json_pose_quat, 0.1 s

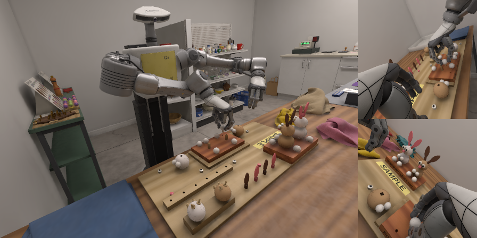R 548 60 97, 3 1 -100, 95 30 3, 16, tips 16 33 134, 26 64 135, 7 66 135, -11 46 60. L 531 276 138, 1 -26 -97, -71 67 -19, 44, tips 14 -21 134, 26 -81 135, 7 -81 135, -11 -43 72. Base. Camera 1024 -452 441, -79 47 -39, 55 83 -9
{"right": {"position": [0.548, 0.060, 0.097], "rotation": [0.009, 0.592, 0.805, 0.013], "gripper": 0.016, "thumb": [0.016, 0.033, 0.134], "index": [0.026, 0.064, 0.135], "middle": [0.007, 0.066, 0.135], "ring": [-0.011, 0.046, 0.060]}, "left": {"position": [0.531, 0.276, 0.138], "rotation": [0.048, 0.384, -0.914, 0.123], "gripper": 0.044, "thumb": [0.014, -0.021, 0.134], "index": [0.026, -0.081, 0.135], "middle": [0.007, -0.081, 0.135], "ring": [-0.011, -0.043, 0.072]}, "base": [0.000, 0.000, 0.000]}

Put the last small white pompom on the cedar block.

{"right": {"position": [0.535, 0.072, 0.081], "rotation": [0.008, 0.573, 0.819, 0.012], "gripper": 0.001, "thumb": [0.016, 0.046, 0.130], "index": [0.024, 0.059, 0.134], "middle": [0.007, 0.059, 0.132], "ring": [-0.011, 0.045, 0.061]}, "left": {"ring": [-0.011, -0.044, 0.071]}}
